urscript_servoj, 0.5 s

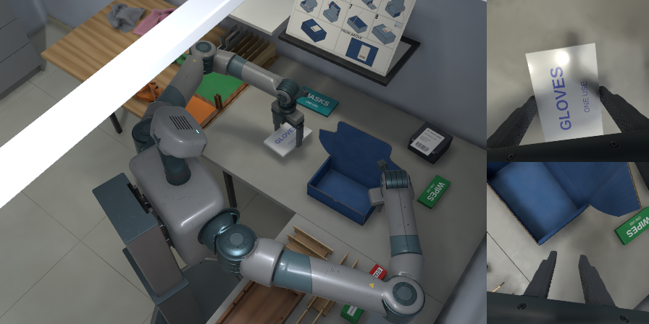R joints 85 59 -84 112 83 -78 -8, 609 -302 155, 22 16 -96, 86 -50 12, 40. L joints 85 40 -97 106 83 -82 75, 588 199 63, 1 1 -100, 15 -99 0, 108. Torso joints 693. Base. Camera -160 -777 1598, 28 52 -81, 81 -57 -8
servoj([1.4833, 1.0277, -1.4581, 1.9518, 1.4563, -1.3601, -0.1324]) # right
rq_move(176) # right
servoj([1.4912, 0.6965, -1.6901, 1.8423, 1.4510, -1.4226, 1.3055]) # left
rq_move(40) # left
set_torso([0.693])
set_base([0.000, 0.000, 0.0000])

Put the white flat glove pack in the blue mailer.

servoj([1.4845, 1.0279, -1.4572, 1.9514, 1.4581, -1.3610, -0.1330]) # right
servoj([1.5601, 0.5533, -1.6713, 2.0164, 1.4935, -1.4850, 1.2192]) # left
rq_move(51) # left
set_torso([0.692])
